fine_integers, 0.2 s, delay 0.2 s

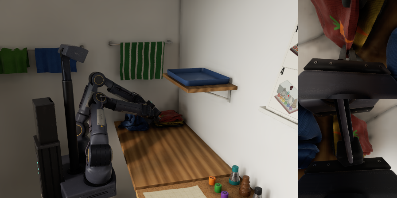R 599 132 63, 71 47 -52, 66 -18 73, 7. L 629 244 64, 75 23 -62, -66 18 -73, 7. Base. Camera -319 -1454 729, 45 85 -27, 88 -47 -1
59942,13151,6335,17777,18588,14025,722,62884,24361,6363,-15542,16787,-4760,736,0,0,0

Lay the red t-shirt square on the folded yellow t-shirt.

59391,13328,5557,17887,18617,14007,446,62351,24500,5704,-15568,16900,-4623,435,-16,-6,0
